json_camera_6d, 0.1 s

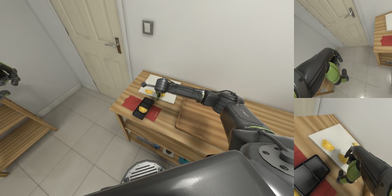R 82 -18 720, 0 64 77, 21 -75 63, 29, tips 16 16 107, 16 78 107, 6 44 74, -10 40 66, -21 39 59. L -413 -23 303, -1 64 77, 24 75 -62, 15, tips 17 -26 107, 18 -68 108, 6 -43 74, -10 -40 66, -22 -39 60. Base. Head -14 50. Camera 594, 0 -64 -77
{"right": {"position": [0.082, -0.018, 0.720], "rotation": [-0.978, -0.162, 0.132, 0.209, -0.751, 0.626], "gripper": 0.029, "thumb": [0.016, 0.016, 0.107], "index": [0.016, 0.078, 0.107], "middle": [0.006, 0.044, 0.074], "ring": [-0.010, 0.040, 0.066], "little": [-0.021, 0.039, 0.059]}, "left": {"position": [-0.413, -0.023, 0.303], "rotation": [0.971, -0.179, 0.158, 0.239, 0.748, -0.619], "gripper": 0.015, "thumb": [0.017, -0.026, 0.107], "index": [0.018, -0.068, 0.108], "middle": [0.006, -0.043, 0.074], "ring": [-0.010, -0.040, 0.066], "little": [-0.022, -0.039, 0.060]}, "base": [0.000, 0.000, 0.000], "head": [-0.243, 0.872]}

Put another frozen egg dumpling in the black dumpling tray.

{"right": {"position": [0.111, -0.035, 0.740], "rotation": [-0.991, -0.109, 0.075, 0.132, -0.766, 0.630], "gripper": 0.029, "thumb": [0.016, 0.016, 0.107], "index": [0.016, 0.078, 0.107], "middle": [0.006, 0.044, 0.074], "ring": [-0.010, 0.040, 0.065], "little": [-0.021, 0.039, 0.059]}, "left": {"position": [-0.413, -0.023, 0.302], "rotation": [0.971, -0.179, 0.159, 0.239, 0.748, -0.619], "gripper": 0.015, "thumb": [0.017, -0.025, 0.107], "index": [0.018, -0.068, 0.108], "middle": [0.006, -0.043, 0.075], "ring": [-0.010, -0.040, 0.066], "little": [-0.021, -0.039, 0.060]}, "base": [0.000, 0.000, 0.000], "head": [-0.241, 0.872]}
